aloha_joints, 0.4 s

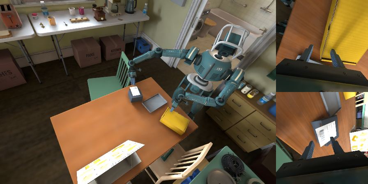R joints 64 67 -82 41 140 -71 -6, 506 -540 108, 39 55 -74, 43 60 67, 54. L joints 73 -2 -90 69 70 -83 -15, 466 -82 77, 7 0 -100, 100 4 7, 59. Torso joints 395. Base. Camera 1362 -53 1147, -59 -28 -76, -58 80 16
[1.273, -0.042, -1.579, 1.211, 1.223, -1.455, -0.254, 0.53, 1.120, 1.162, -1.425, 0.717, 2.439, -1.243, -0.109, 0.49, 0.395, 0.000, 0.000, 0.000]

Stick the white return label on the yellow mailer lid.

[1.305, -0.029, -1.549, 1.235, 1.247, -1.491, -0.258, 0.24, 1.082, 1.103, -1.413, 0.693, 2.442, -1.201, -0.122, 0.49, 0.395, 0.000, 0.000, 0.000]
